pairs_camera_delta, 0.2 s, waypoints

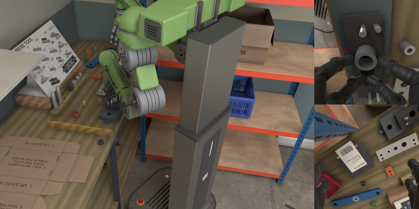R -196 -378 1641, -3 79 62, -65 45 -61, 126, tips 18 -74 147, 18 74 147, -18 74 147, -18 -74 147. L -228 -56 1543, 0 65 76, -96 -22 19, 34, tips 18 23 145, 18 -26 146, -18 -5 147, -18 6 147. Base. Camera 985, 3 -79 -62

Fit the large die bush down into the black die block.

R: position x=+0 y=+0 z=+0 rotation rx=+0.1 ry=+0.0 rz=+0.0 index index_x=+0 index_y=+0 index_z=+0 | L: position x=+0 y=+0 z=+0 rotation rx=-0.2 ry=+0.4 rz=-0.8 grip=+9 thumb thumb_x=+0 thumb_y=+5 thumb_z=+1 index index_x=+0 index_y=-3 index_z=+0 middle middle_x=+0 middle_y=+13 middle_z=-6 ring ring_x=+0 ring_y=-13 ring_z=-6 | base forward=+0 left=+0 turn_left=+0.0
